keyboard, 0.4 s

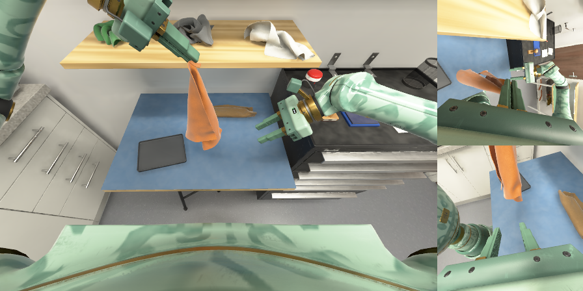R 130 356 267, -72 69 -1, 0 0 100, 40. L -55 152 307, 67 73 15, 73 -59 -35, 2. Base. Head 0 58. Camera 1382, 0 85 53, 100 0 0

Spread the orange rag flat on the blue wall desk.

R> a7 f1 s2 j3 x3 L> a2 r3 w1 i4 e8 j5 x2
